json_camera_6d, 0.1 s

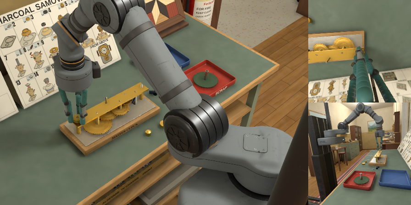R -225 43 1297, -5 74 67, -15 66 -73, 25. Base. Camera 1017, 5 -74 -67
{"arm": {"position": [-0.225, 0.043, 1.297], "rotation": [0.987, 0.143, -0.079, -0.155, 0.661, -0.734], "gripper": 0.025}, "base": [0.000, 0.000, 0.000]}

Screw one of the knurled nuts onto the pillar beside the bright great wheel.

{"arm": {"position": [-0.226, 0.043, 1.297], "rotation": [0.854, 0.383, -0.352, -0.518, 0.557, -0.650], "gripper": 0.036}, "base": [0.000, 0.000, 0.000]}
